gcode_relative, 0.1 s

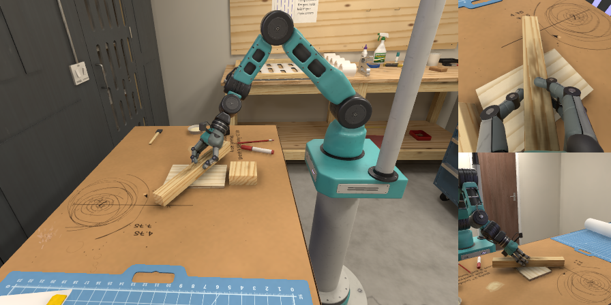R 549 178 50, 43 59 -68, 85 -52 9, 32, tips 0 -21 120, 19 7 119, 0 26 123, -19 24 123. Camera 390 940 506, 7 -88 -48, -100 -6 -3

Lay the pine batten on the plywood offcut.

G91 G1 X0.1 Y0.1 Z-2.0 A-0.2 B-0.4 C0.0 S16.8
